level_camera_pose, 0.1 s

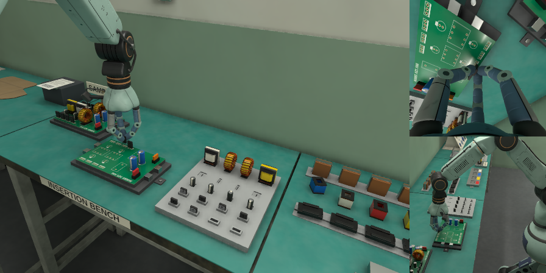R -209 389 688, 1 100 1, 47 -1 88, 2, tips 0 -13 146, 6 4 145, -6 4 145. Base. Camera 432, 3 48 88, 100 -6 0
R448597422501600501547499588002t500500500i500500500m500500500 B500500500

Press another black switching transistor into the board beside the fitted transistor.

R448598422501600501547499588000t500507497i490494494m509494494
